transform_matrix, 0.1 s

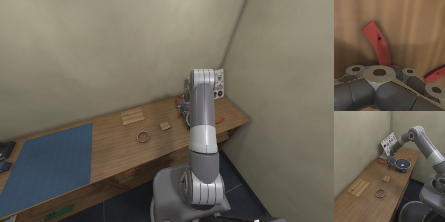R 685 -158 23, 17 3 -99, 97 17 17, 6, tips 0 -23 166, 30 -52 59, 0 6 173, -30 -53 56. Base. Camera 17 141 865, 64 -13 -75, -20 -98 0
matrix: -0.168 0.972 0.166 0.685 0.986 0.165 0.031 -0.158 0.002 0.169 -0.986 0.023; gripper: 0.006; thumb: 0.000 -0.023 0.166; index: 0.030 -0.052 0.059; middle: 0.000 0.006 0.173; ring: -0.030 -0.053 0.056
base: 0.000 0.000 0.000

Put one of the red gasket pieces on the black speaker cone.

matrix: -0.168 0.972 0.166 0.685 0.986 0.165 0.031 -0.158 0.002 0.169 -0.986 0.026; gripper: 0.000; thumb: 0.000 -0.018 0.164; index: 0.030 -0.049 0.055; middle: 0.000 -0.002 0.170; ring: -0.030 -0.050 0.052
